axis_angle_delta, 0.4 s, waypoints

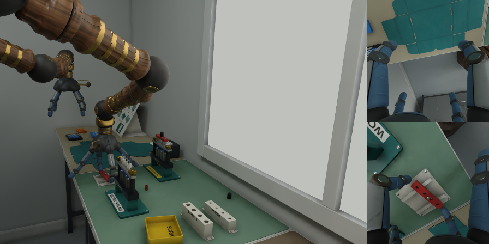R 657 27 31, 0 0 -100, 47 88 0, 119, tips 0 -69 179, 144 0 160, 0 69 179, -144 0 160. L 823 448 239, 0 0 -100, 0 -100 0, 195, tips 0 110 179, 110 0 179, 0 -110 179, -110 0 179. Camera -233 -817 520, 87 46 -20, 47 -88 4

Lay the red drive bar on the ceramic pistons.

right position: 0.0 0.0 -0.6; rotation: 0.25 0.79 -0.56 0.2; gripper: 11.9; thumb: 0.0 0.0 0.0; index: 0.3 0.0 -0.3; middle: 0.0 0.0 0.0; ring: -0.3 0.0 -0.3
left position: 0.0 0.0 0.0; rotation: 0.54 -0.84 0.00 0.1
